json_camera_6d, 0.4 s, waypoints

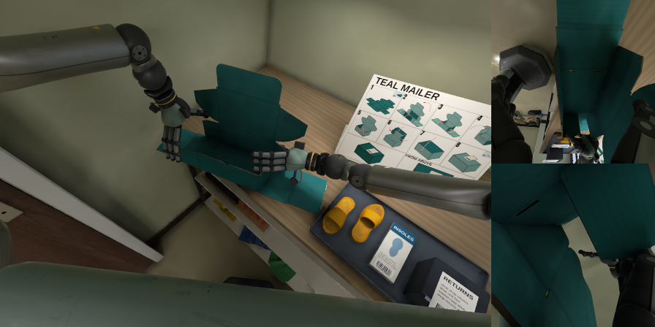R 65 -40 717, -90 -21 38, -43 41 -80, 126, tips 0 -80 142, 23 86 140, 0 77 145, -23 77 145. L -181 -88 693, 24 58 78, 45 -78 44, 126, tips 0 98 130, 23 -95 133, 0 -96 133, -23 -96 133. Base. Head 6 54. Camera 1481, 0 -58 -82
{"right": {"position": [0.065, -0.040, 0.717], "rotation": [-0.018, 0.887, 0.461, -0.434, 0.408, -0.803], "gripper": 0.126, "thumb": [0.000, -0.080, 0.142], "index": [0.023, 0.086, 0.140], "middle": [0.000, 0.077, 0.145], "ring": [-0.023, 0.077, 0.145]}, "left": {"position": [-0.181, -0.088, 0.693], "rotation": [-0.858, -0.248, 0.449, 0.453, -0.777, 0.437], "gripper": 0.126, "thumb": [0.000, 0.098, 0.130], "index": [0.023, -0.095, 0.133], "middle": [0.000, -0.096, 0.133], "ring": [-0.023, -0.096, 0.133]}, "base": [0.000, 0.000, 0.000], "head": [0.101, 0.951]}

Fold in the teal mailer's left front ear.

{"right": {"position": [0.064, -0.033, 0.722], "rotation": [-0.014, 0.872, 0.490, -0.442, 0.434, -0.785], "gripper": 0.126, "thumb": [0.000, -0.081, 0.142], "index": [0.023, 0.079, 0.144], "middle": [0.000, 0.077, 0.145], "ring": [-0.023, 0.077, 0.145]}, "left": {"position": [-0.236, -0.119, 0.733], "rotation": [-0.771, -0.146, 0.620, 0.487, -0.762, 0.427], "gripper": 0.126, "thumb": [0.000, 0.098, 0.129], "index": [0.023, -0.097, 0.132], "middle": [0.000, -0.097, 0.132], "ring": [-0.023, -0.096, 0.132]}, "base": [0.000, 0.000, 0.000], "head": [0.098, 0.950]}
